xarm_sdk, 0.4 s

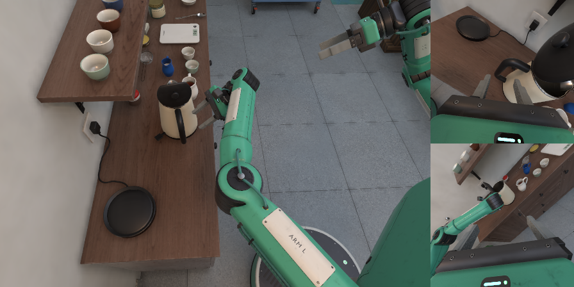R 535 -266 447, 62 49 -61, 28 -87 -40, 110. L 763 7 186, 40 63 -67, 90 -39 17, 53. Camera 390 357 885, 32 -39 -86, -74 -67 2
right.set_servo_cartesian([534.9, -266.2, 447.0, -146.6, -42.9, -6.1])
right.set_gripper_position(850)
left.set_servo_cartesian([762.6, 7.3, 185.8, 165.4, -46.3, 77.2])
left.set_gripper_position(408)

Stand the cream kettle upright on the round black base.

right.set_servo_cartesian([534.9, -266.0, 447.0, -146.7, -42.9, -6.0])
left.set_servo_cartesian([765.0, 14.2, 181.5, 165.4, -46.3, 77.1])
